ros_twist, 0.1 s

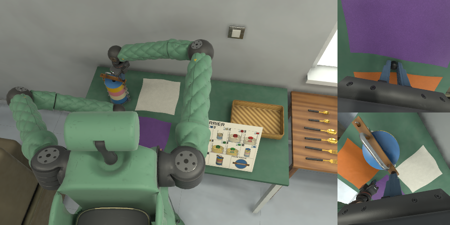R 782 123 251, 0 0 -100, 79 -61 0, 0. L 561 133 17, 0 -1 -100, -96 30 0, 17. Base. Camera -306 -233 1672, 51 5 -86, 2 -100 -5

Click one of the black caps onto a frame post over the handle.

right_twist: {linear: {x: 0.002, y: -0.003, z: 0.018}, angular: {x: 0.00, y: 0.00, z: 0.00}}
right_gripper: {position: 0.000}
left_twist: {linear: {x: 0.000, y: 0.000, z: 0.000}, angular: {x: 0.00, y: 0.00, z: 0.00}}
left_gripper: {position: 0.000}
cmd_vel: {linear: {x: 0.000, y: 0.000}, angular: {z: 0.00}}
